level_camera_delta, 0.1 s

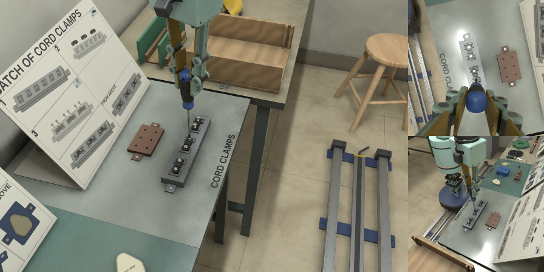R -33 513 675, 0 100 0, -79 0 61, 32. Camera 726, 0 71 70, 100 0 0

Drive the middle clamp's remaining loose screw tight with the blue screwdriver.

R501505498501537500468
